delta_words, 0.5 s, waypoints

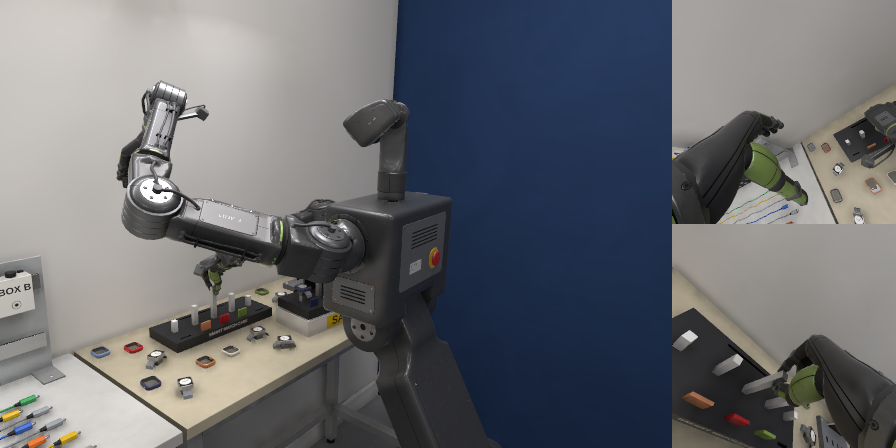R -344 535 1383, 0 93 36, -75 -23 62, 2, tips 17 34 124, 17 58 126, 7 45 63, -10 43 56, -22 42 50. L -424 195 1145, 0 100 0, 80 0 -60, 96, tips 15 12 123, 21 -106 124, 4 -106 125, -13 -107 122, -28 -104 102. Base. Camera 657, 1 23 97, 100 -3 0

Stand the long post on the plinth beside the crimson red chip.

R down 3 near 1 close 2t502516495i502486494m500500500r500500500l500500500 L right 0 B500500500
